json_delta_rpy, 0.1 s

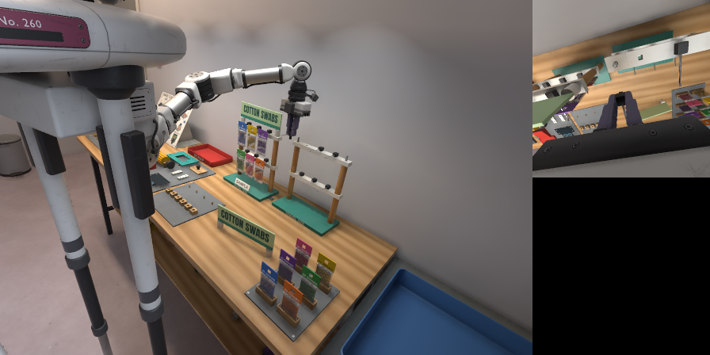R 759 -230 1119, -2 0 -100, -32 -95 0, 15. Base. Camera -168 -572 1404, 81 37 -45, 46 -88 10

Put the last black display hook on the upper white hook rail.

{"arm": {"position": {"x": 8.6, "y": -15.8, "z": -3.2}, "grip": 0.00}}
